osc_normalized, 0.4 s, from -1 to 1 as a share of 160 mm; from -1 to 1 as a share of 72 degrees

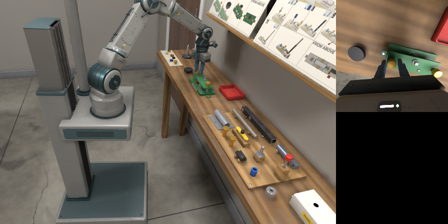R 537 314 70, 0 -1 -100, 51 -86 0, 32. Base. Camera 248 -942 679, 8 81 -58, 100 -6 6

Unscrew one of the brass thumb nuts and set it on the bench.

[0.000, 0.000, 0.000, 0.001, 0.000, -0.006, 0.75, 0.000, 0.000, 0.000]
